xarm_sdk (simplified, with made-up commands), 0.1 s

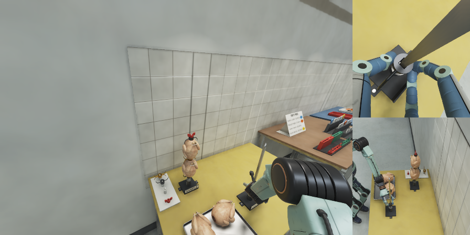R 596 -289 108, 55 -48 -68, -68 -73 -4, 19, tips 0 -36 149, 5 6 145, -6 5 144. Base. Head 0 21. Camera 68 210 806, 93 0 -36, 0 -100 0
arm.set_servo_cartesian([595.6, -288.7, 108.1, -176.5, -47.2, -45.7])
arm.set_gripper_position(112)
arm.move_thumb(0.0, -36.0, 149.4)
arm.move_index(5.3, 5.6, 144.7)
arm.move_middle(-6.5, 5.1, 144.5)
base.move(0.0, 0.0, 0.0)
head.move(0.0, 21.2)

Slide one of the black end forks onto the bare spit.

arm.set_servo_cartesian([594.6, -287.7, 109.1, -176.4, -47.1, -45.7])
arm.set_gripper_position(33)
arm.move_thumb(0.0, -36.0, 148.4)
arm.move_index(5.2, 4.6, 144.7)
arm.move_middle(-6.5, 4.1, 144.5)
base.move(0.1, -0.1, 0.0)
